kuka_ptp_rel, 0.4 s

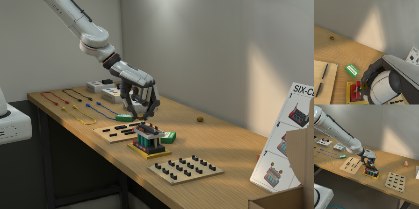R joints 29 7 133 -58 5 60, 516 -240 116, 1 -1 -100, 83 -56 1, 17, tips 22 48 176, 34 86 178, 9 85 177, -15 61 79, -31 60 72. Torso joints 510. Camera -331 -1728 567, 51 83 -24, 85 -53 -3

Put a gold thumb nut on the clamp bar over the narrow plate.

PTP_REL {A1 0.12, A2 0.64, A3 -0.04, A4 -6.85, A5 -0.41, A6 6.98}
GRIP(2.1)
